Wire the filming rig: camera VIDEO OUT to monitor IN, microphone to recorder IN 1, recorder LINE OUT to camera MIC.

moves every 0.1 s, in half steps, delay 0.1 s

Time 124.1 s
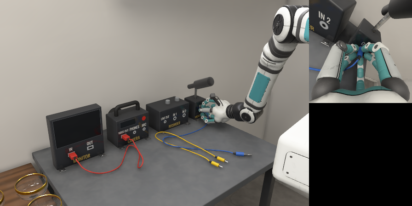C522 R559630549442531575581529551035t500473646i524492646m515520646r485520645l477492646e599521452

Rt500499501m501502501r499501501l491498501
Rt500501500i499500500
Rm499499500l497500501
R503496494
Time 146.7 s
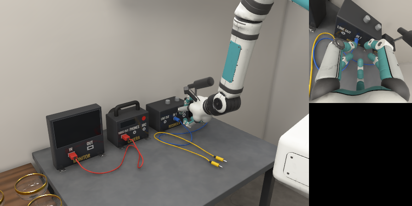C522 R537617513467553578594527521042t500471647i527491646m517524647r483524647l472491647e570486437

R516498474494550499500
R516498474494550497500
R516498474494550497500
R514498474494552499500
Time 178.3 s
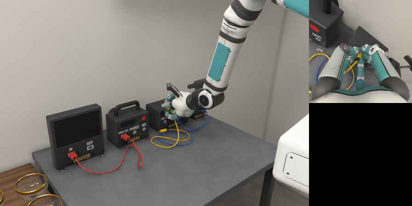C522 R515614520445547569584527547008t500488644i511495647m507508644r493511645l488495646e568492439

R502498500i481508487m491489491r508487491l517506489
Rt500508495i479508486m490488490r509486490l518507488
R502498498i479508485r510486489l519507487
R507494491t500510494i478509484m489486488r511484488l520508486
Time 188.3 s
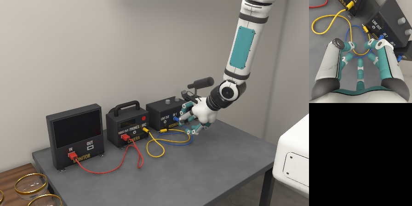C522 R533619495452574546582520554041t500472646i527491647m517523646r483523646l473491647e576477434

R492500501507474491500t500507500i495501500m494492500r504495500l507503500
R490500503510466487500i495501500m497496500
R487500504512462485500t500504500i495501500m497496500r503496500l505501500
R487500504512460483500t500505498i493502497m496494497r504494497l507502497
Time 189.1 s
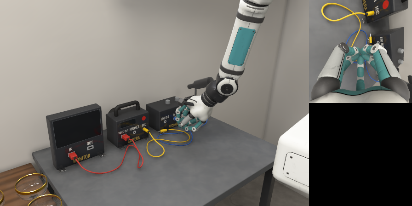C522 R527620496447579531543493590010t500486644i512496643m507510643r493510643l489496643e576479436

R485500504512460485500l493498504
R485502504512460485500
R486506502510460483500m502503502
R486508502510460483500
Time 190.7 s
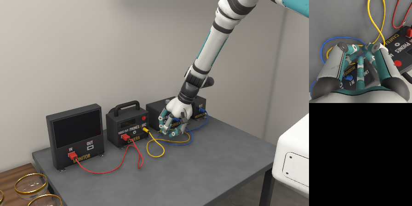C522 R515630499463593509442470575022t500481646i518494646m511515647r489515646l482494647e567491438

R500498498502500500500
hold
hold
R494510499504500499500
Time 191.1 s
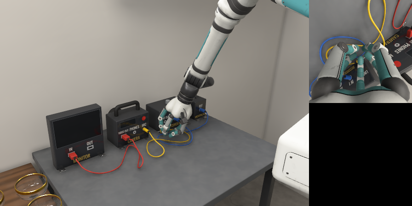C522 R515630499463593510442469575022t500481646i518494646m511515647r489515646l482494647e566491438

R490522499506500499500
R490528499506500499500
R494524499506500499500
R498518500
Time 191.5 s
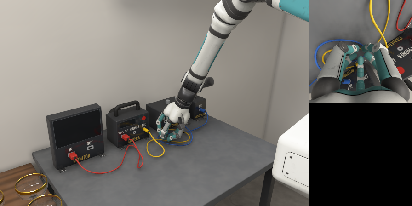C522 R513635499465592514441466574022t500481646i518494646m511515647r489515646l482494647e564495438

R500512498
hold
hold
R500502500t500506501l508503500
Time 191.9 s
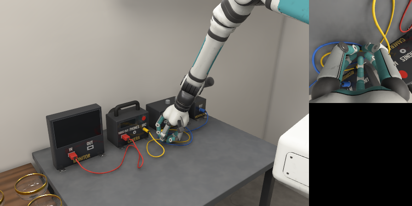C522 R513637499465592514441466573021t500483645i518494646m511515647r489515646l482494647e564496438

Rt500509501l511503499
Rl511503499
Rt500505501l511503498
R502500498l505499498
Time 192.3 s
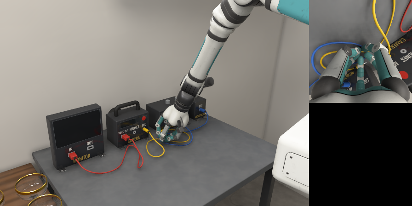C522 R513637499465592514441466573015t500491647i518494646m511515647r489515646l490498648e564496438

Rl503497497
Rl498493498
Rl500495498
Rl499497500
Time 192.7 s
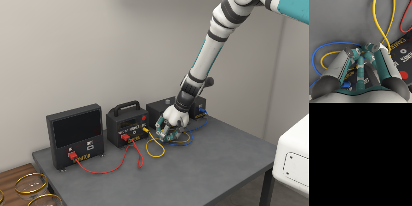C522 R513637499465592514441466573014t500493647i518494646m511515647r489515646l488496646e564496438

Rt500501500
hold
Rl501500500
R502498498
R502490498
R504480497
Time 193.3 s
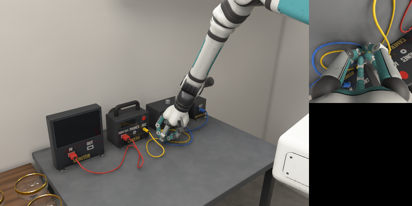C522 R513637499465592514441466573014t500493647i518494646m511515647r489515646l487497647e564496438

R506472497
R508472497
R508474497
R506478497
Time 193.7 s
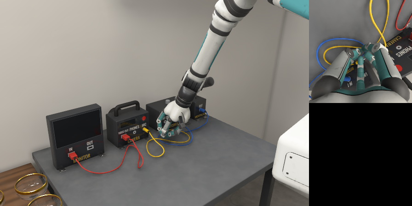C522 R514631499465592514441466573014t500493647i518494646m511515647r489515646l487497647e565491437

R504486499
R502494498
hold
hold
R511502495502492502500
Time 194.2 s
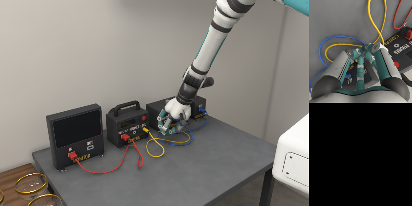C522 R514630499465592514441466573014t500493647i518494646m511515647r489515646l487497647e565490436

R519506492503484504500
R527510494503480504500
R529510492503478504500
R530510490503476504500
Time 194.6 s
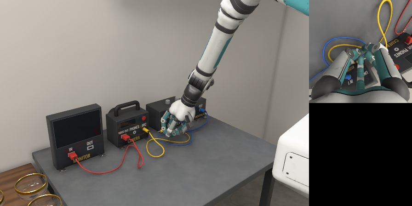C522 R519632497460591511433463564014t500493647i518494646m511515647r489515646l487497647e569490438

R527512492505476505500
R523516493503480504500
R519518494503486504500
R511518495502492502500
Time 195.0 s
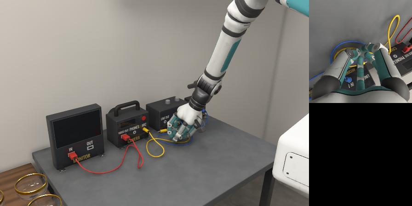C522 R524635496456589508426459552014t500493647i518494646m511515647r489515646l487497647e572493441

R505516493
R500508486
R497502473
R496502467
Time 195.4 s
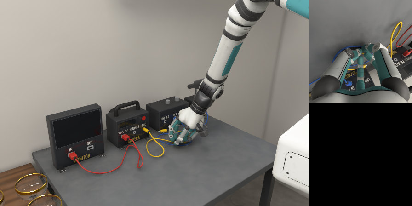C522 R524637493455589507425458551013t500494647i518494646m511515647r489515646l487499646e572493441

R495502465
R494500467
R495500465
R497500465
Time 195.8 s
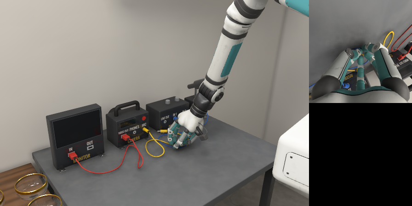C522 R523637487456589507425458551013t500495647i518494646m511515647r489515646l487499646e570491439

R496500467
R496500467
R495500465
R496500467
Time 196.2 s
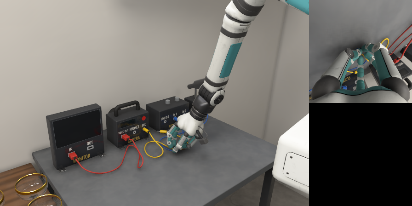C522 R522637480456589508425458551013t500494647i518494646m511515647r489515646l487499646e568489437

R498502469
R499502480
hold
Rl505492500
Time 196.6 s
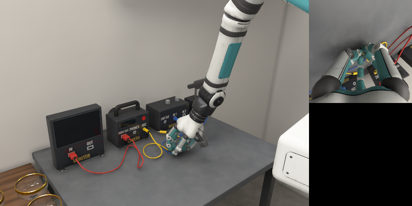C522 R521637477456589508425458551012t500495646i518494646m511515647r489516646l485501647e567488437

Rl508488499
R501502492l510485498
R512502498l511484497
R524502503l511484497
R533502508l504494499
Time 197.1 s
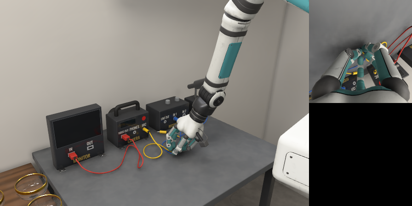C522 R522637478455589508425458551013t500494647i518494646m511515647r489516646l489496647e569487437

R537504509l501499499
R537504509l499500499
R537504509l499500500
R537502507
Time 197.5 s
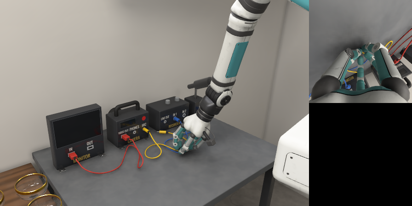C522 R529637480455589507425458551013t500495646i518494646m511515647r489516646l489498646e573487439

R537500507500500500500
R535500507
R537502509
R537502511
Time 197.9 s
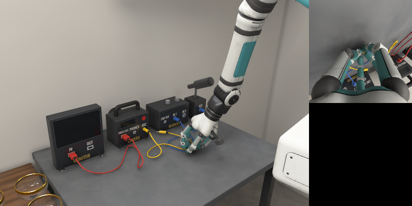C522 R536637482455589507425458551012t500495646i518494646m511515647r489516646l488499647e578487441

R537500513
R535500513
R534500515
R532502516
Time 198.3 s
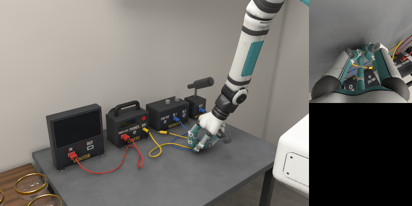C522 R543637484455589507425458551012t500495646i518494646m511515647r489516646l488499647e583487442

R532502516
R532500518
R528500516
R517500510
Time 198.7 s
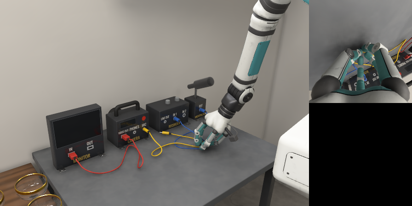C522 R550637488455589507425458551012t500495646i518494646m511515647r489516646l488499646e587488444

R508500503
hold
hold
R502480500
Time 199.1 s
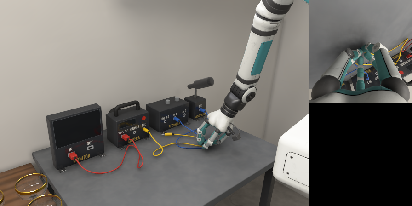C522 R551637489455589507425458551012t500495646i518494646m511515647r489516646l488499646e587488444

R502460500
R502450500
R502456498
R500472498
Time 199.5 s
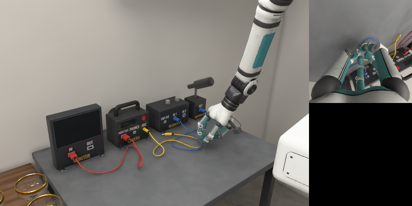C522 R551629489455589507425458551014t500493647i518494646m511515647r489516646l487497647e588481441

R500490498
hold
hold
Rt500486500i494502500m502503500r493510499l498498499
Rt500485500r489514503
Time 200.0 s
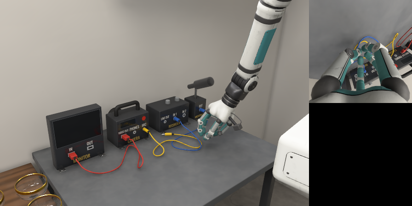C522 R551628489455589507425458551014t500493647i518494646m511515647r489516646l487497647e588480440

Rt500487499r489516503
Rr487518503
Rr488517501
Rt500499500r488516500
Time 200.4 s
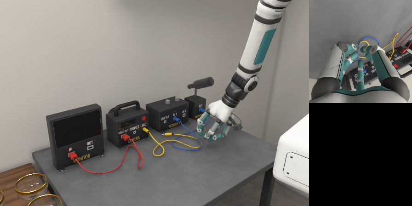C522 R551628489455589507425458551041t500478646i512496646m513518647r475535649l485495646e588480440

Rr488516498
Rr489514497
Rr493510498
hold
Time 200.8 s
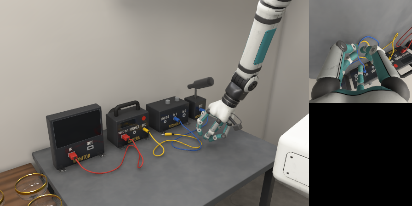C522 R551628489455589507425458551057t500478646i512496646m513518647r461553647l485495646e588480440

hold
R494494499497506504500
R486490500493514505500
R478484499489524509500
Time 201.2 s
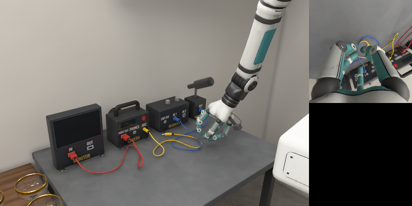C522 R550627489454589507427458554060t500478646i512496646m513518647r460556647l485495646e588480440

R470480500484530512500
R466478499482534514500
R464478501482538514500
R464476499482538514500
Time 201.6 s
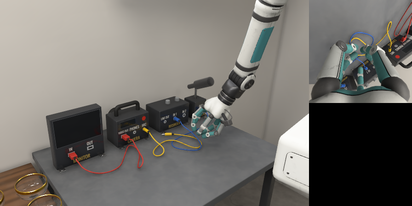C522 R543623490449586508445460574060t500478646i512496646m513518647r460556647l485495646e586479439

R464476499480538515500
R464476501480538515500
R463480503482538514500
R463484505482536514500
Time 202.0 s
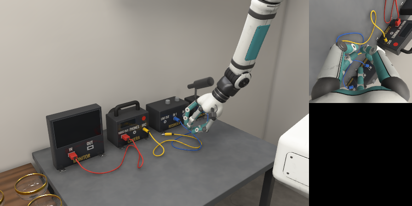C522 R535618490443581512473468591060t500478646i512496646m513518647r460556647l485495646e583477437

R462490509482536514500
R462496515482536514500
R463502517484536514500
R463502519484534514500
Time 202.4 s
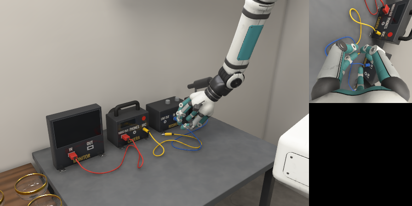C522 R526617493439578517502480598060t500478646i512496646m513518647r460556647l485495646e579479437

R463502519484534514500
R463502519484536514500
R463500517482536514500
R465500518484534512500
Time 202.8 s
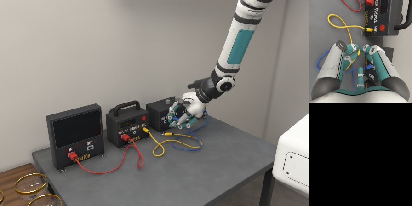C522 R518618498437574524529494596060t500478646i512496646m513518647r460556647l485495646e575482437

R468502516487530510500
R474502511489522509500
R483498508493516507500
R492498503
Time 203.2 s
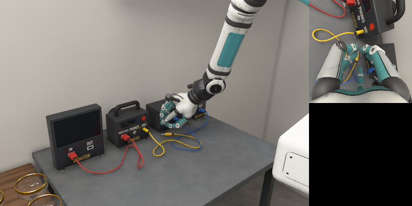C522 R511618501437572529547506588060t500478646i512496646m513518647r460556647l485495646e571485437

hold
R502498500500500500500
hold
hold
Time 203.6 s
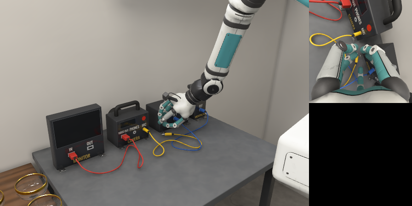C522 R511618502437572530549507587060t500478646i512496646m513518647r460556647l485495646e571485437

R499514508
R498530518
R497540522
R497538520
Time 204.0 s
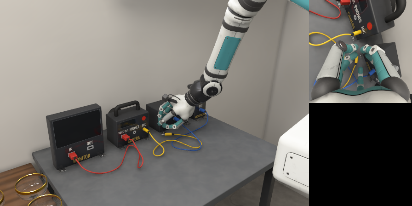C522 R510623504437572530549507587060t500478646i512496646m513518647r460556647l485495646e571491439

R498532512
R502522502
R503512492
R502504486
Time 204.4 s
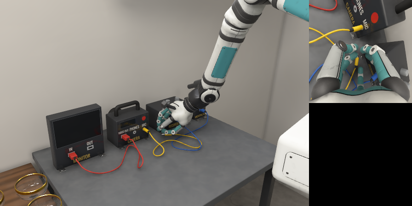C522 R510630506437572530549507587060t500478646i512496646m513518647r460556647l485495646e570496441

R503500480
R503498480
R505498480
R505498480
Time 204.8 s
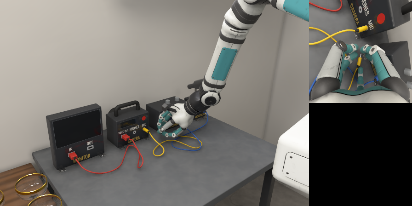C522 R510630503437572530549507587060t500478646i512496646m513518647r460556647l485495646e570495440

R505498478
R502498482
R502498488
hold
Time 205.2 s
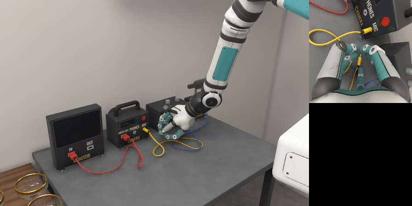C522 R511630499437572530549507587060t500478646i512496646m513518647r460556647l485495646e569493440

hold
hold
hold
R502484502498500502500
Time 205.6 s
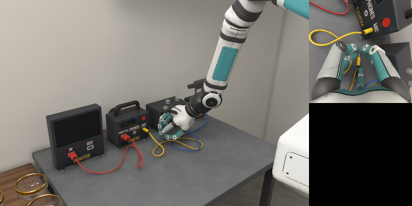C522 R511630499437572530549507587060t500478646i512496646m513518647r460556647l485495646e569493440

R501470504494502503500
R495468495489504505500
R487478480485504506500
R481490473485502506500
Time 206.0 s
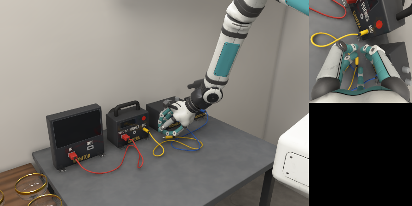C522 R510625498436572527550513585060t500478646i512496646m513518647r460556647l485495646e570489438

R483502476487502504500
R490512485492502503500
R497516492
R508514489
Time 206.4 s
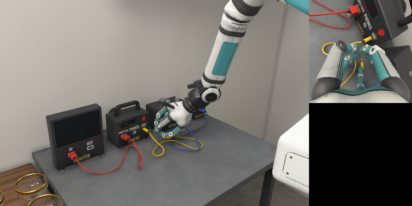C522 R507626494434572522551521583060t500478646i512496646m513518647r460556647l485495646e568491438

R513510481
R518504474
R520500468
R521498464
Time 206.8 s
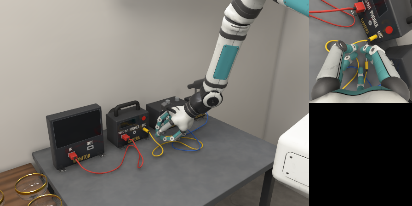C522 R509628490434572522551521583059t500478646i512496646m513518647r461556647l485495646e569490438

R521500464
R521500464
R521498464
R521498466
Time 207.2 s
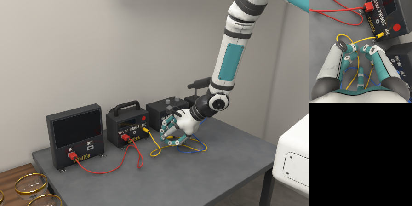C522 R514628483434572522551521583059t500478646i512496646m513518647r461557647l485495646e570487437

R518500472
R510500483
hold
hold
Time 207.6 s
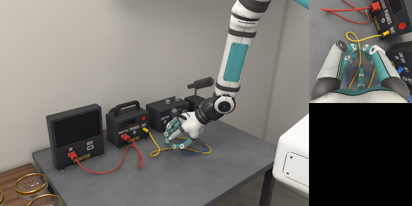C522 R516628478434572522551521583060t500478646i512496646m513518647r462558647l485495646e570486437

hold
R504484503
R505470507
R509458511
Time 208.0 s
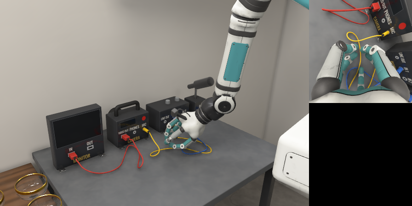C522 R517626479434572522551521583060t500478646i512496646m513518647r460557647l485495646e571484436

R513458510
R509472507
hold
hold
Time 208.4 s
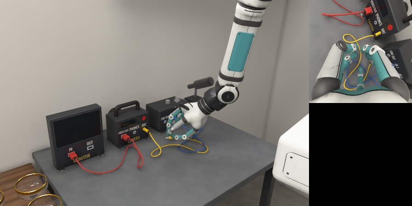C522 R518620481434572522551521583060t500478646i512496646m513518647r460556647l485495646e574479435

hold
Rt500498500r507490500l494498500
Rr514480501
Rr511485502
